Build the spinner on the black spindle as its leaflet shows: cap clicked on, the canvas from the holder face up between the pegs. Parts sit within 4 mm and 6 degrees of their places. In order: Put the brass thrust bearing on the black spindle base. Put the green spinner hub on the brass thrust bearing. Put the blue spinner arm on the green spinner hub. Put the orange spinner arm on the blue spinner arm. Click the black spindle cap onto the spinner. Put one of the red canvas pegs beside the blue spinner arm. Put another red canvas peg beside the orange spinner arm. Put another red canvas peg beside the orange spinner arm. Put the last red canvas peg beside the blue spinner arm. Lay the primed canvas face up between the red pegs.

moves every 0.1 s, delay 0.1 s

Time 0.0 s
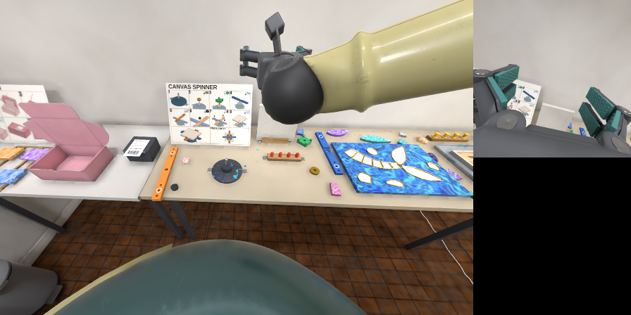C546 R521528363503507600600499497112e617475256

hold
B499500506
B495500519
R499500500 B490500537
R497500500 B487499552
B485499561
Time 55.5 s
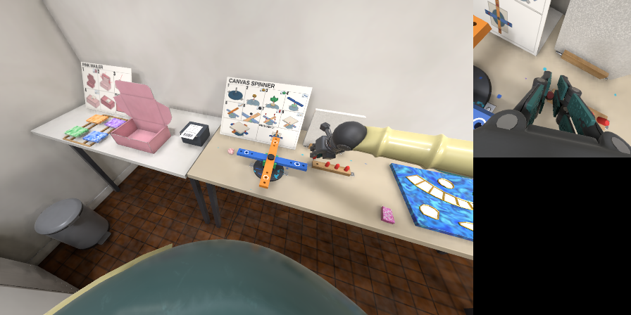C546 R584621377505583556600500490015e662546262

R449483504500496500500
R449484504500496500500
R449483504500496500500e476489530
R448484503500496500500
R448487501500497501500
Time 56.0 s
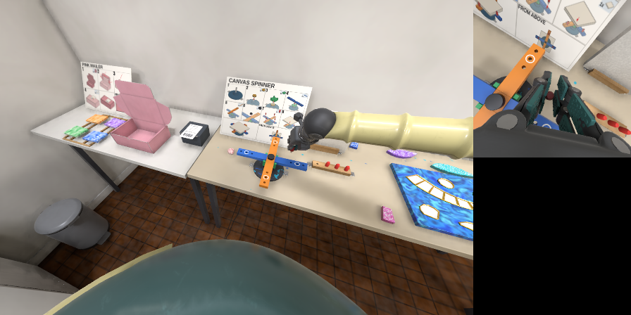C546 R557612380502583556600500497015e650538278

R447490499500496501500
R447493497500496500500
R448498494500496500500e470496529
R449503491500496500500e471500528
R453507490500497501500e473502525
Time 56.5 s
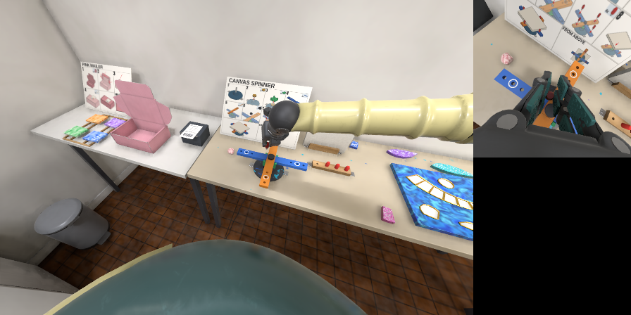C546 R529607378498583556600500504015e635533294

R459507490500497501500e475501521
R469506492500497500500e481502516
R480504494
R490503497
hold
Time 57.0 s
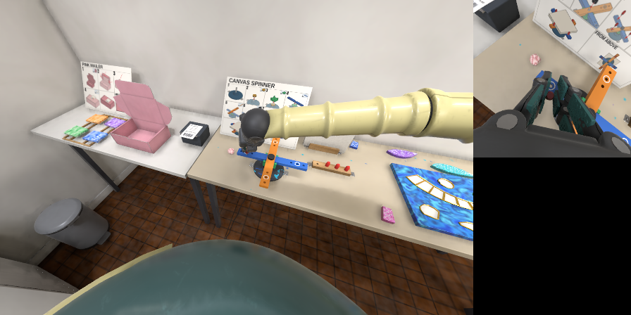C546 R510611374495583556600500509015e623534304

hold
hold
R502501508
R503503515
R504503517
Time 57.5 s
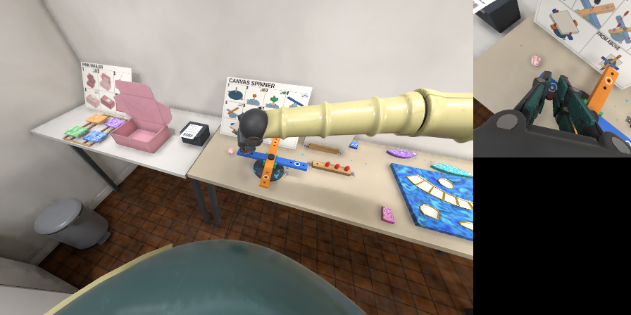C546 R510611376495583556600500509015e622534305

R503503513
R501504507
R500507502
R500510500
R500510500
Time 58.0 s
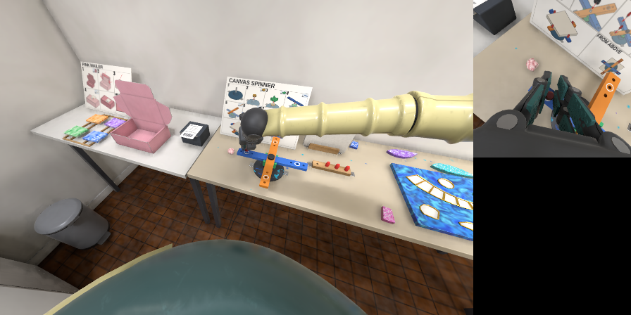C546 R511614380495583556600500509015e622536306

R500506500
hold
R500500499
hold
R500500500500500500514
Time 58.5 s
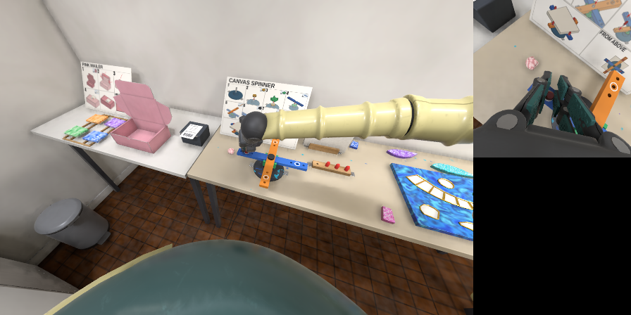C546 R511616380495583556600500509015e621538307

hold
hold
hold
hold
hold
R500491500
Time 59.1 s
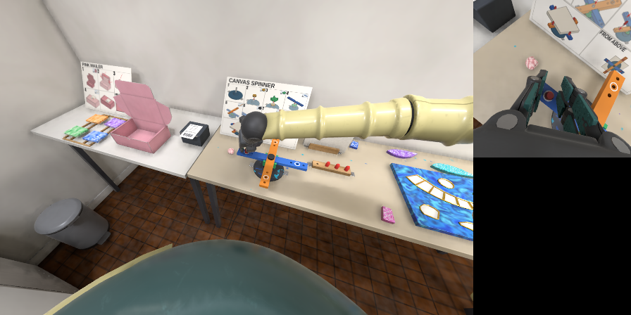C546 R511616380495583556600500509029e621538307

R501483500
R505479499
R512481499500501500500
R528488498500503500500
R543495498500504500500
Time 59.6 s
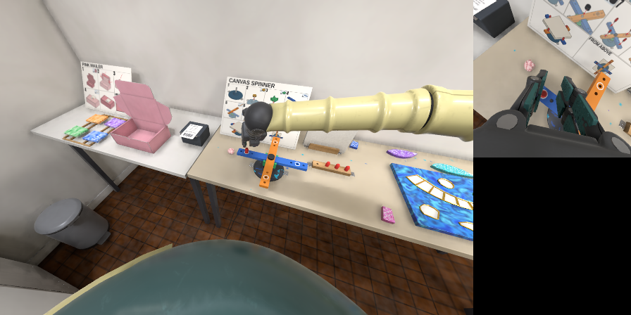C546 R514608380496583556600500508029e624533303

R550501497499504500500e535505472
R552504497499504500500e534508471
R551507496499504500500e531507471
R551508496500504500500e530507470
R552509496500505499500e529508470
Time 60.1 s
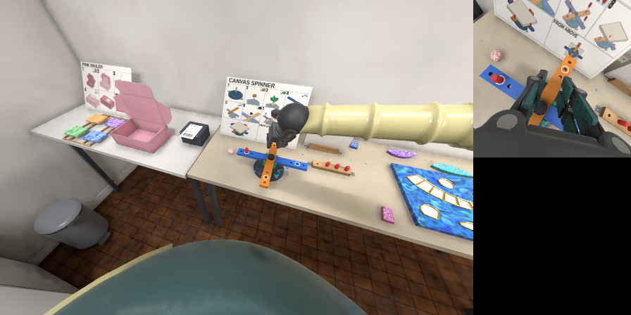C546 R541610378500583555600501500029e641535289

R552510495499505499500e528510469
R551510495499504500500e526509468
R550509495499504500500e524508468
R551509495499505500500
R551510494499505500500
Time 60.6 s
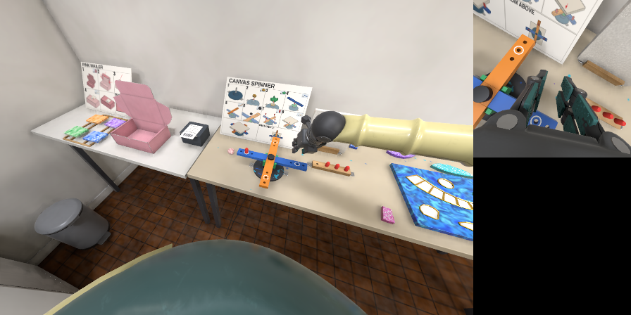C546 R569615376504584554600500492029e655540272

R551509494500504499500
R550508494500504499500
R546508495499504500500e515510472
R540507496499504500500
R531506497500503500500
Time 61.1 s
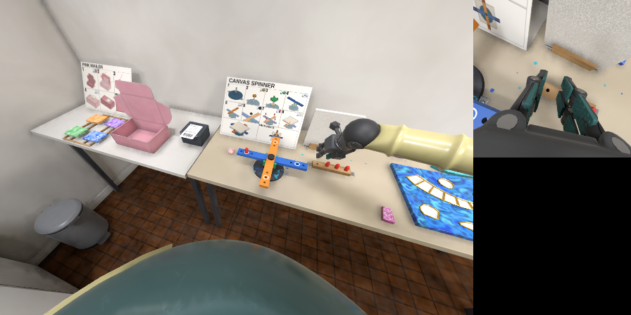C546 R595620373508585553599500485029e666544255

R521503498
R510502498500501499500
hold
hold
hold
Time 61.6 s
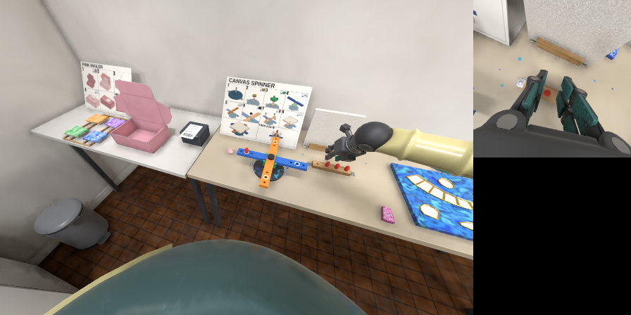C546 R603621372510584553598500482029e668546249

hold
hold
R500511503
R500522506
R500525505
R500520502
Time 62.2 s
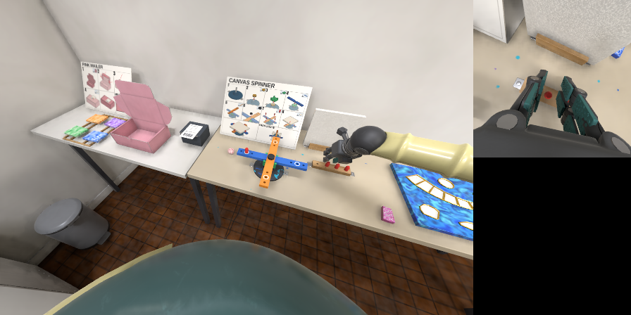C546 R603627374510584553598500482029e668548251

R500511499
hold
hold
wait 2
R500500500500500500471
hold
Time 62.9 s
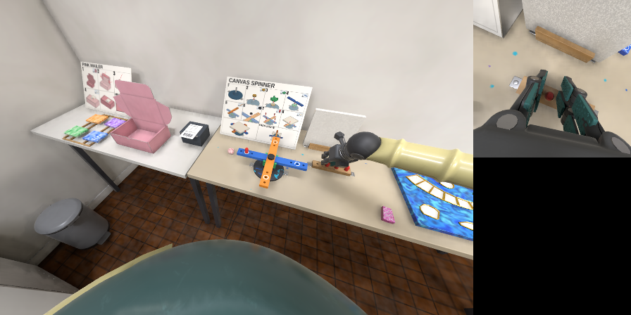C546 R603631374510584553598500482029e668551252

hold
hold
hold
hold
R500490500
R498481500e500493497
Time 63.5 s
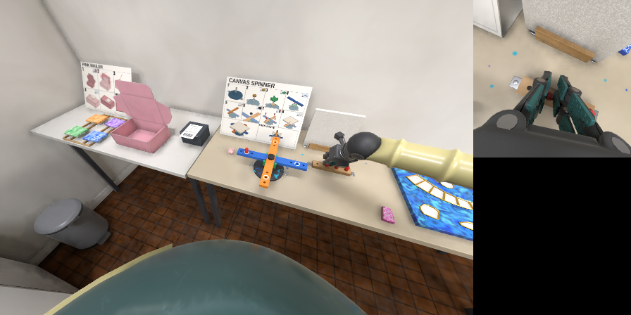C546 R603631373510584553598500482015e668551252

R491475496
R482475491500499500500
R471474485500497500500
R462475480500496500500
R457476478500497500500
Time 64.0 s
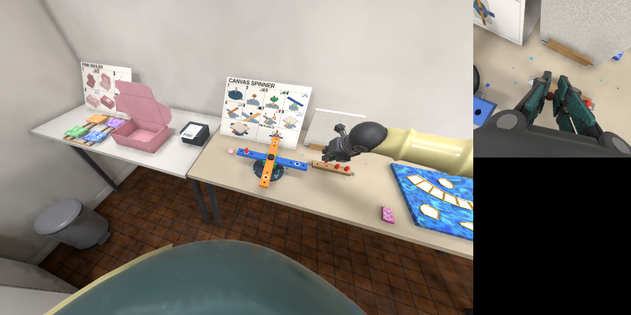C546 R594618369508584553599500485015e667545251

R455479477499497500500e492484509
R454482478499496501500e491488512
R453487479499496501500
R451492480500496500500
R449498480500496500500
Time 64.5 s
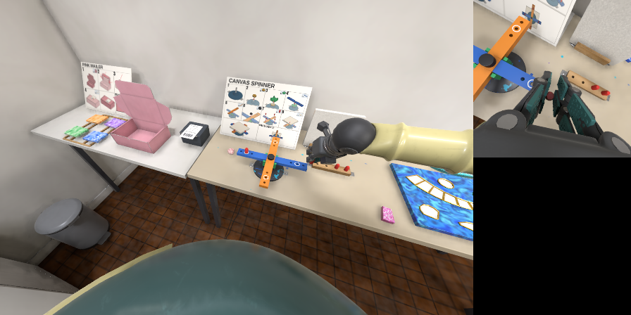C546 R570608357505584554600500491015e663536256

R449501481499496500500
R450503481499497500500e480495533
R450504482500497500500
R451505482500496501500
R454503483500496501500
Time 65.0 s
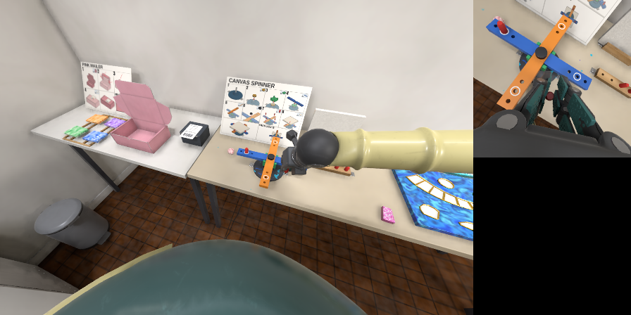C546 R543609346502584554600499497015e652531272

R460503484500497500500
R470503489500498500500
R478502492
R489501496
hold
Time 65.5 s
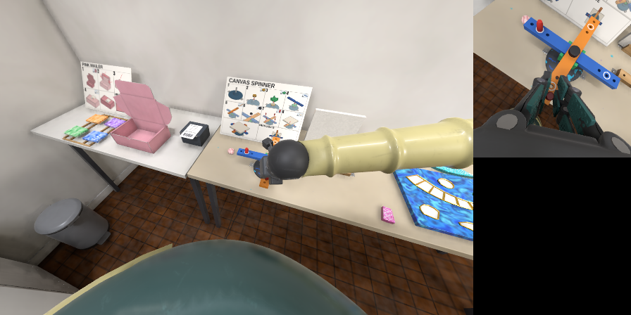C546 R526611340499584554600500501015e640528286

R500500500
R500500500500499500500
hold
hold
R502501508
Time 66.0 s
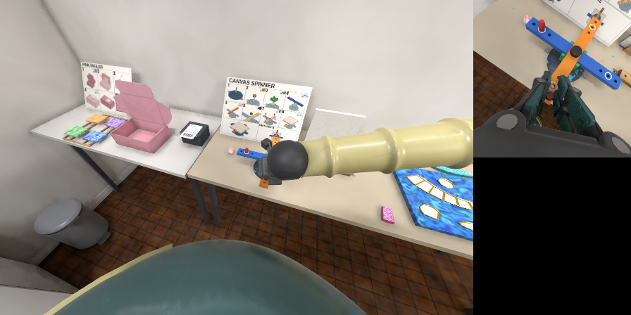C546 R526611340499584554600500502015e640528286

R504503515
R504504515
R503503512e502508502
R502505506
R501508502
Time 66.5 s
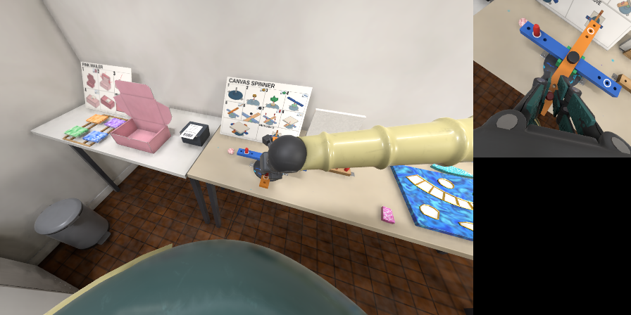C546 R528612346499584554600500502015e640531287

R500510500
R499510500
R499506500
hold
hold
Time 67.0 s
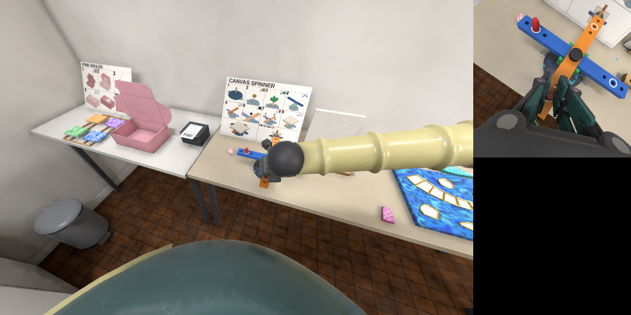C546 R528617346499584554600500502015e640534288

R500500500500500500514
R500500500
hold
hold
hold
hold
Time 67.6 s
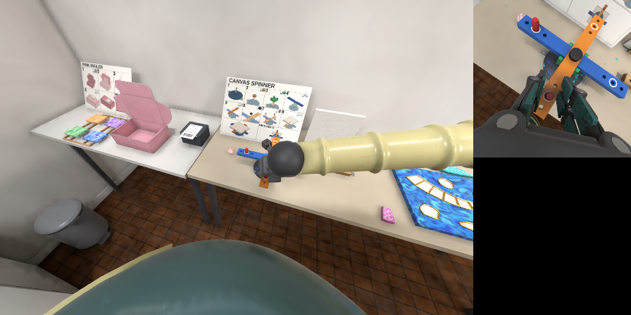C546 R528617346499584554600500502029e640534288

R500491500
R501481500
R506478501500501500500
R516483504500502500500
R532489510500503500500
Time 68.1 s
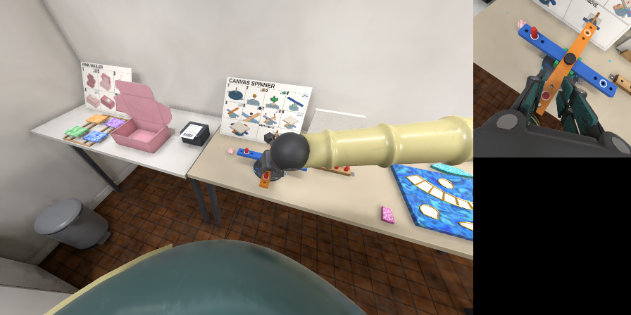C546 R530610347499584554600500501029e641530285

R545496513501504500500
R552501514501504500500e530512465
R553504513501504500500e529514464
R553506513501505500500e525514466
R553507513501505500500e521513468
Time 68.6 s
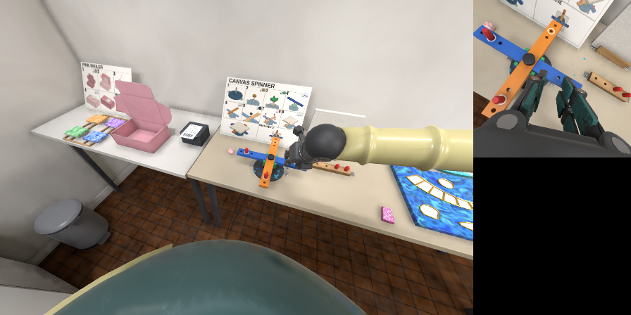C546 R555609353503583555600500494029e655533269

R553508513501505499500e521514469
R553508514501505499500
R552509514500505500500
R552509514500505500500
R552511513501505499500
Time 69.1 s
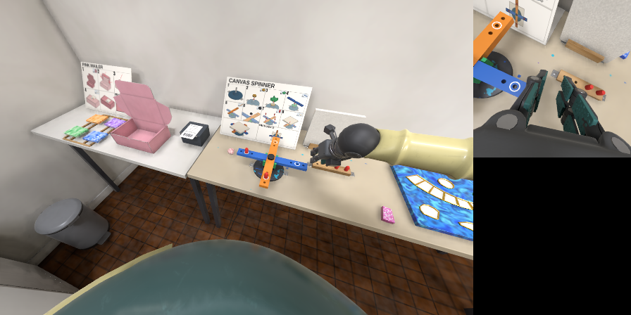C546 R583614361508583555599500485029e665540252

R551512513501504499500
R547512513501504500500
R542511511501504500500e508513485
R531509509501503499500e505512492
R521506506501502499500
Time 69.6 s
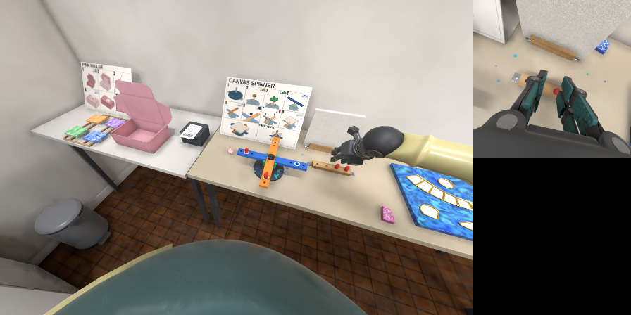C546 R608620367512582555598501478029e671546242

R510502503
hold
R500500500
hold
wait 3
R498499501
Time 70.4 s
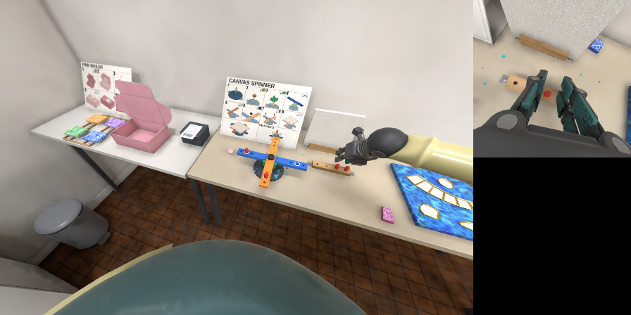C546 R612621369513582556597500477029e672548241

hold
R499500500
hold
hold
R500511503
R501521505
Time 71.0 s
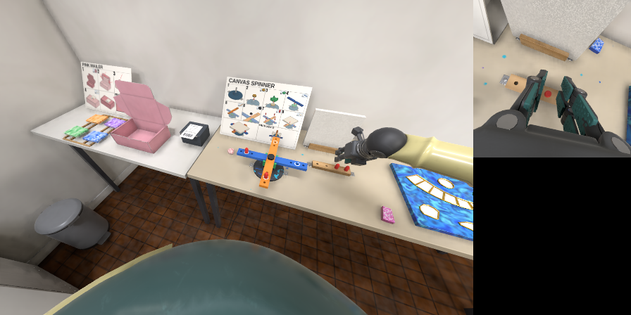C546 R612622369513582556597500477029e671548241

R501525504
R500520502
R499511500
hold
hold
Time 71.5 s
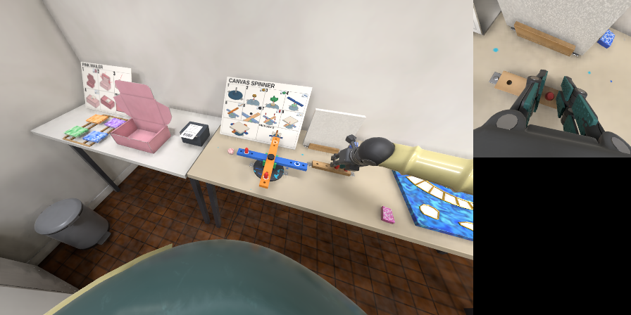C546 R612631370513582556597500477029e671553244

hold
R500500500500500500471
hold
hold
hold
hold
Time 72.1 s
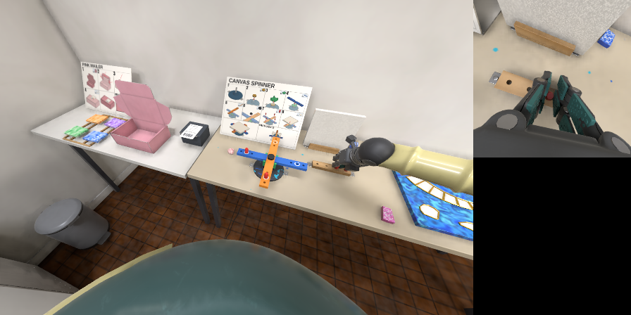C546 R612631370513582556597500477015e671553244

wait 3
R499491500
R497482501
R488479503
R477482507499499500500
R465485512e490491525
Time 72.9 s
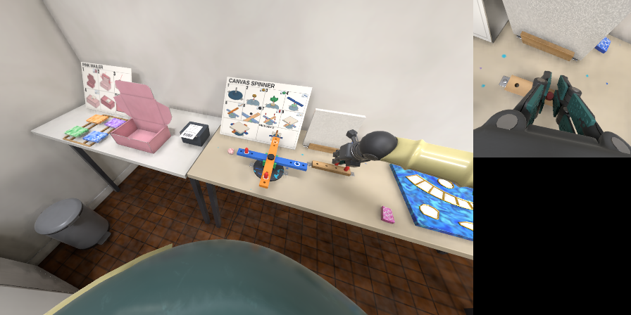C546 R609625371513582556597500477015e671549244

R455488514500498500500
R451489515500497500500
R451488515500497500500
R451488515500497500500
R451487515501497500500e478492536
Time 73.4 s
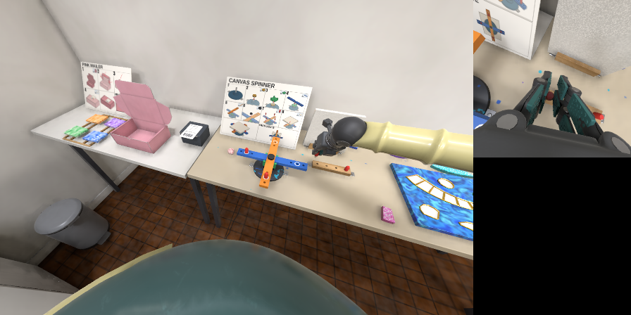C546 R585618379511582556598500481015e662544261

R451487515501497500500e476493536
R451488515e474492536
R451489516500498501500e472491535
R452490515500497500500e472492533
R455493513500497500500e473496531
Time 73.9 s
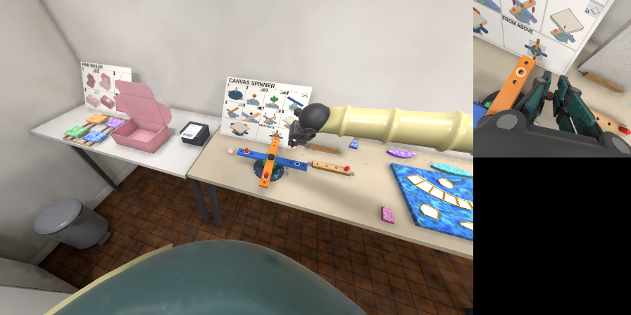C546 R559612387508582556599500486015e649539281

R461496512
R470499509501498501500
R480500506
R490500502500499500500
hold
